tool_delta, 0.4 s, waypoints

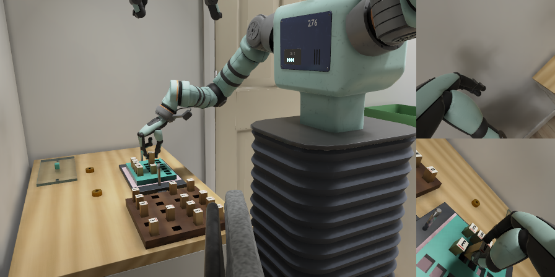R -173 290 919, 0 100 0, -93 0 -37, 5, tips 13 26 104, 13 49 105, 6 38 53. L -35 -52 427, 0 100 0, 92 0 40, 81, tips 13 10 103, 18 -89 104, 3 -90 105. Base. Camera 350, 0 25 97, 100 1 0

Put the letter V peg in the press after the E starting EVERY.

R501500504500500500495t501514496i502486495m500500500 L499499500 B500500500
